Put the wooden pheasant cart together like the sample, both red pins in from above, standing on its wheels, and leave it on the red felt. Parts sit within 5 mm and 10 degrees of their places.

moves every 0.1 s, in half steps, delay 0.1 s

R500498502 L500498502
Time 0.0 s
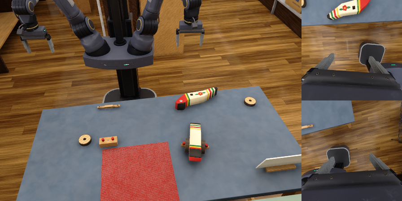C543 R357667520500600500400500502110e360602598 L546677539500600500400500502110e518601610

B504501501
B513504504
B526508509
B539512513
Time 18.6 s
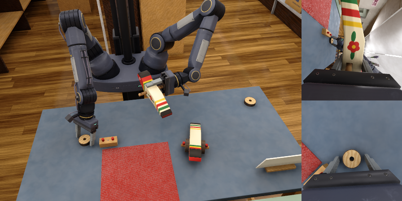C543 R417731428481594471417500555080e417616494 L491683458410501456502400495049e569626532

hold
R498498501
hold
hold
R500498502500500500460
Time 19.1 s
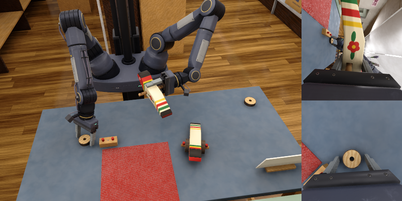C543 R417731428481594471417500555070e417616494 L491683458410501456502400495049e569626532

R500498502500500500460
R500498502500500500490
R500498502500500500490
R500498502500500500490
R500492502
R500482502
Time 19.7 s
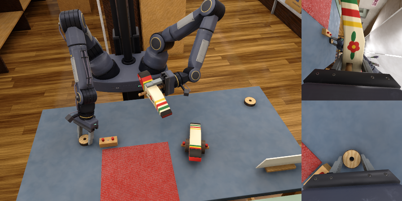C543 R417731428481594472417500555056e417616494 L491683458410501456502400495049e569626532

R503464503501500496500
R509448504502500490500
R520434509505498481500
R536424513509496471500
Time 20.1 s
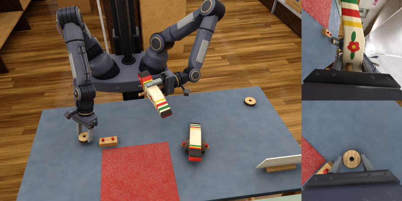C543 R418723428485595473417503555056e410611499 L491683458410501456502400495049e569626532

R551418519515494458500
R562418522517492449500
R570420526519492443500
R574424527521492441500
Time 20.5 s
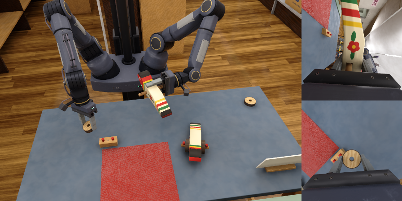C543 R430706432516597483418523553056e395609506 L491683458410501456502400495049e569626532

R574432525521492441500
R572440525522492439500
R572450527520492439500
R570458526519492441500
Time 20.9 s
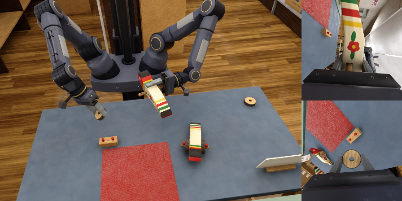C543 R445693437555584498430547554056e387612505 L491683458410501456502400495049e569626532

R570468526521492441500
R570474526522492439500
R565482527521494443500
R563486527518494447500
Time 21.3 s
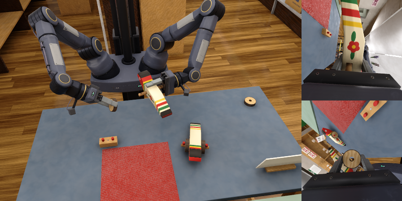C543 R459686442584554513450564559056e381619498 L491683458410501456502400495049e569626532

R554492524515494456500e476552457
R545494520510496468500
R531496516507498481500
R524498512502498490500
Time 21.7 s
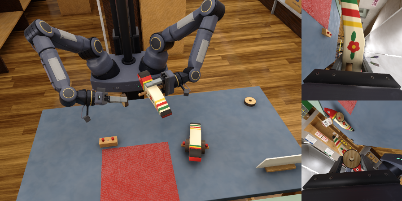C543 R470685447594526520467570564056e378628491 L491683458410501456502400495049e569626532

R511500507
hold
hold
R505498505
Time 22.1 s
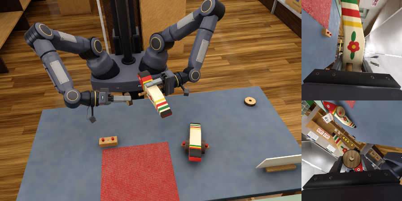C543 R472685448595524521468570564056e378628490 L491683458410501456502400495049e569626532

R512498509
R521498516
R528500520
R532500521
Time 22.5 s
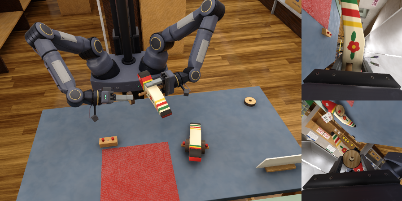C543 R476685450595524520468570564056e380628490 L491683458410501456502400495049e569626532

R530500518
R527498515
R525498515
R525498515
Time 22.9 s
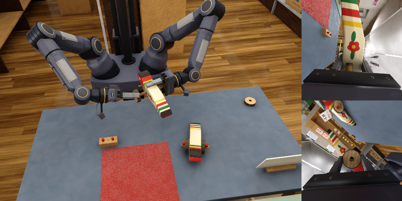C543 R482685453595524521468570564056e382628489 L491683458410501456502400495049e569626532

R525498515
R527498517
R525498515
R518498511
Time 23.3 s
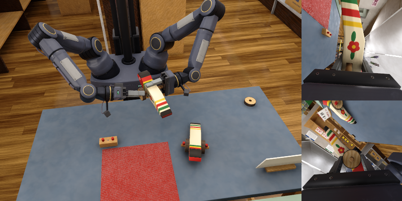C543 R488685456595524521468570564056e384628488 L491683458410501456502400495049e569626532

R511498507
R505498505
hold
hold
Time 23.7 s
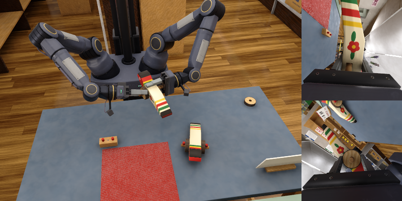C543 R490685457595524521468570564056e384627488 L491683458410501456502400495049e569626532

hold
R500500502500500500514
hold
hold
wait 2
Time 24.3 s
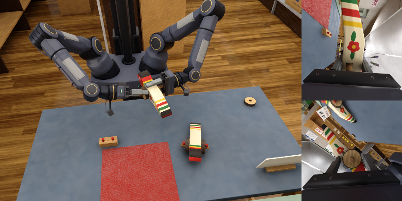C543 R490685457595524521468570564070e385628488 L491683458410501456502400495049e569626532

hold
R494498500
R486498497
R473498491
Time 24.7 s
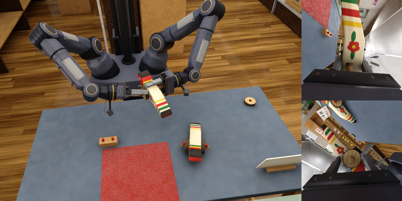C543 R489685456595524520468570564070e384627488 L491683458410501456502400495049e569626532

R459498483498500501500
R448502476493498504500
R443508473485494509500
R443518471477488517460
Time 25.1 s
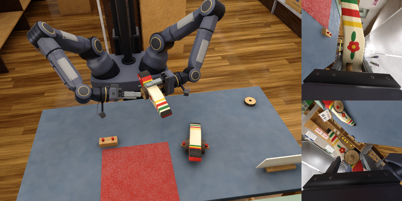C543 R479686452594528521465572560070e381627490 L491683458410501456502400495049e569626532

R447526472467484523500
R453534474458480528500
R457536475455476530500
R457536473453474531500
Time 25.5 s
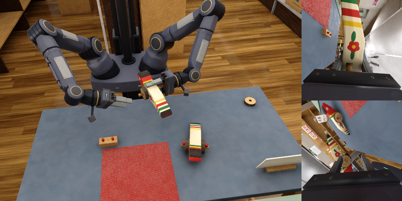C543 R469692445583551522445577533043e384624491 L491683458410501456502400495049e569626532

R456536472453474531500
R456536472453472531500
R456534470455472532500
R456534470457470532500
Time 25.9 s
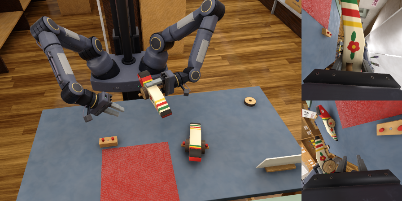C543 R460700439565574516426567495030e388622492 L491683458410501456502400495049e569626532

R456532470457468532500
R456532470459468531500
R456530470459468531500
R454530470461466533500
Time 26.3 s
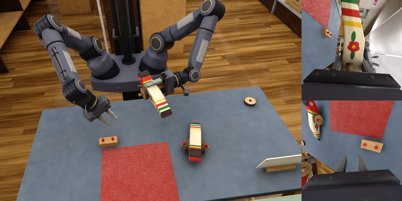C543 R451707432544590504419542460030e391620492 L491683458410501456502400495049e569626532

R456530470461464533500
R458528471463466530500
R463522474468470527500
R471516478476476523500
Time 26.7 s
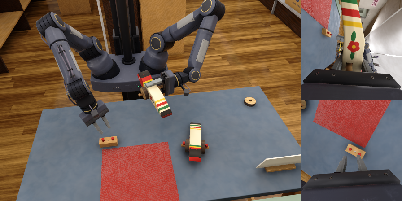C543 R442713426525596488426511434030e394618493 L491683458410501456502400495049e569626532

R481512487483484516500
R489506493492492508500
R494502499
hold
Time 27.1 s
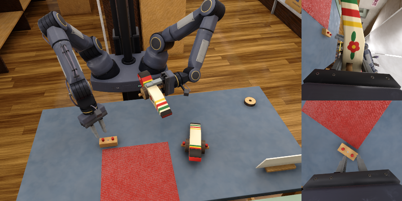C543 R440715424519597483431501428030e396618493 L491683458410501456502400495049e569626532

hold
R500498502
R500500502
R500506502
R497516503498500501500
R497526503
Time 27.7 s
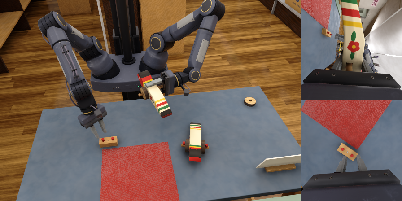C543 R440716424519597482431501428030e396619493 L491683458410501456502400495049e569626532

R499530504
R499534504
R499528504
R498520501
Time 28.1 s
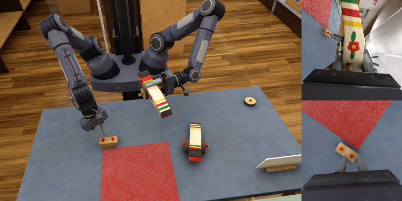C543 R439723424518597482431500428030e397621490 L491683458410501456502400495049e569626532

R498510501500500500470
hold
hold
hold
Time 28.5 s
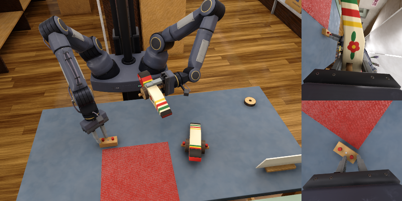C543 R439725424518597482431500428026e397621489 L491683458410501456502400495049e569626532

hold
hold
R500494502
R500486502
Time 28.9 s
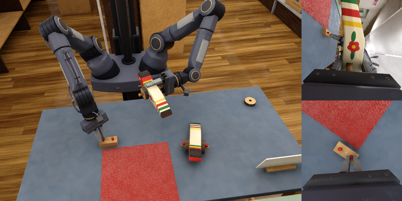C543 R439725424518597482431500428010e397621489 L491683458410501456502400495049e569626532

R501472502500498500500
R503456505500496500500
R510440509500490500500
R523428516500480500500
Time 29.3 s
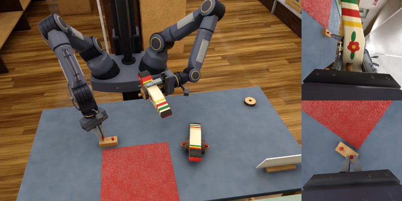C543 R440718425519597482432500427010e396618493 L491683458410501456502400495049e569626532

R537422526502468500500
R552422538501454502500
R563422545501444502500
R570420549502438500500
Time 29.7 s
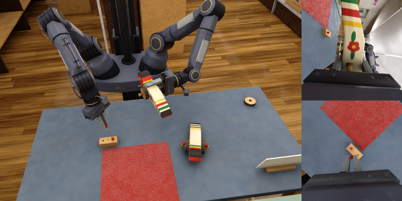C543 R449702430521597488454499411010e396614498 L491683458410501456502400495049e569626532

R570420549502438499500
R568422550502438499500
R570420551500436498500
R570424551500438498500
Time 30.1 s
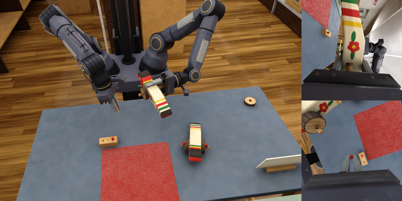C543 R463686441524597500498501400010e398613498 L491683458410501456502400495049e569626532

R568434548500442498500
R567446546500448498500
R558468540500462498500
R547490533500476498500
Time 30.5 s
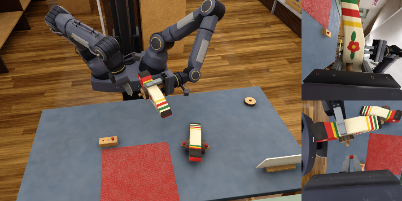C543 R477673450523597510537501407010e405614496 L491683458410501456502400495049e569626532

R537504526500488498500
R525508517
R512506509
hold
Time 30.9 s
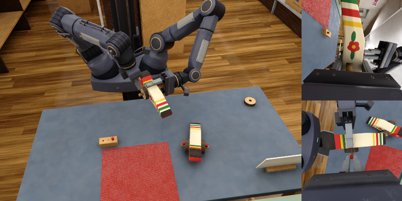C543 R485674454523596512544500410010e408615495 L491683458410501456502400495049e569626532

R500500502
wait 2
R498500501500498500500
R498502501500498498500
R496504501
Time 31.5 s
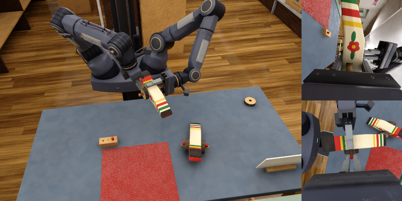C543 R485674454524596512545501411010e408615495 L491683458410501456502400495049e569626532

R496506501501500496500
R496506501
R494508500502500499500
R496508501502500499500
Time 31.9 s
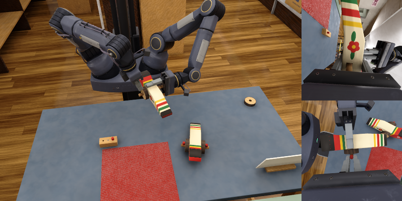C543 R484676454525596513545501411010e407615494 L491683458410501456502400495049e569626532

R498510501
R498510501
R498510501
R498510501
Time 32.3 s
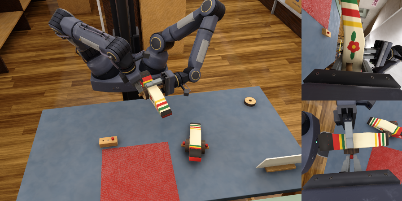C543 R484678454526596514545501411010e407616493 L491683458410501456502400495049e569626532

R500510502
R500508502
R499508504
R501508504
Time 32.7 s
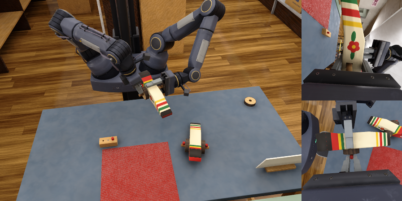C543 R484681454526596514545501411011e407616493 L491683458410501456502400495049e569626532

R501508504
R501508504
R501506504
hold
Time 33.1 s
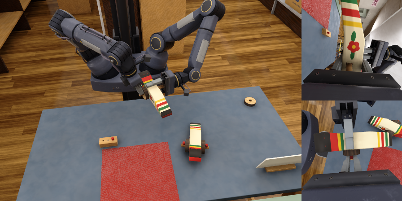C543 R485682455526596514545501411011e407617493 L491683458410501456502400495049e569626532

hold
hold
R500498502500500500513 L498498501
hold
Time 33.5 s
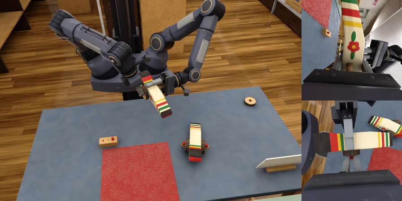C543 R485682455526596514545501411011e407617493 L491683458410501456502400495049e569626532

hold
hold
hold
hold
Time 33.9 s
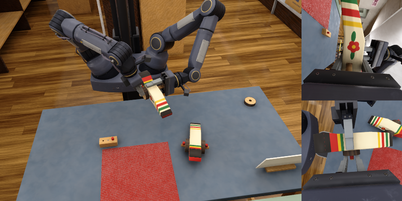C543 R485682455525596514545501411024e407617493 L491683458410501456502400495049e569626532

R496494501
R494486500
R490472498499502498500
R488456499499506498500
R484440500497516497500 L494498500498502500500
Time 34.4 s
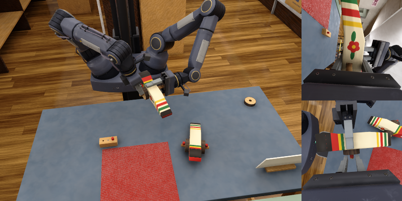C543 R484679454527595513544500410024e406615494 L491683458410501456502400495049e569626532

R483424502495526495500 L488498497498504500500
R480416505494538490540 L474498489500510500500
R479414509493550488540 L455498480500516500500
R479420511491556487540 L434498469500522500500
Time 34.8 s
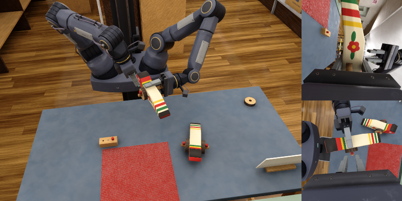C543 R481663454533594504523496403024e400608505 L487683457408501460502400495049e569628527

R481430512489558487540 L420498459498528501500
R479440509489558485533 L409498452498532501500
R477448511489558485500 L403498451498534500500
R476460512491558485500 L407496453500534500500
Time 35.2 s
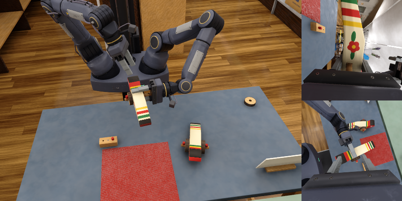C543 R477649456539590481481488403075e394602521 L470683447402499481501400496049e561637508

R476472512491558487500 L416496458500530500500
R477484511491558487500 L429498463500526500500
R476494512491558485500 L445498474498520500500
R474506512491558485500 L467498483498512500500
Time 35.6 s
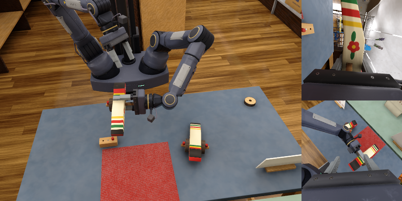C543 R472644458535584459442486420075e390600532 L454683438400500502500400495049e548644493

R474516514489560487500 L484496492
R474528514489560487500
R474540514491560485500 L500498502500500502500
R472552513491558485500
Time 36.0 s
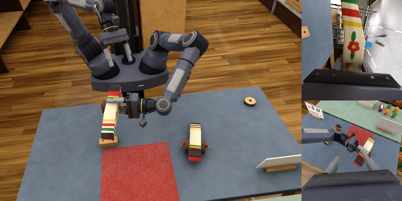C543 R466649460522578441413488452075e387600538 L451683437400500506500400496049e546646491

R471562515491558485500
R473568510491554487500
R475570500493548488500
R481570485494536490500
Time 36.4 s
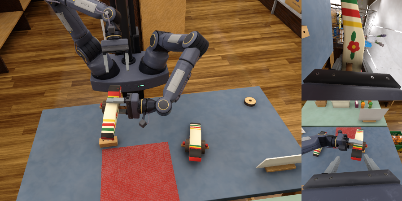C543 R461662462504572431401496490075e391599535 L451683437400499506500400496049e546646491

R485568469497524495500
R490560460499512498500
R492552457
R495542462
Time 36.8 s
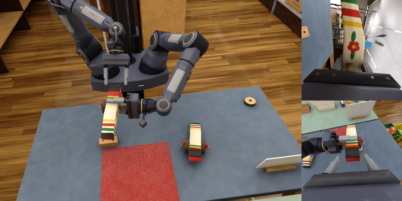C543 R458676455495571429400499506075e398600527 L451683437400499506500400496049e546646491

R497532470
R499522479
R499512487
R500506494500502500460
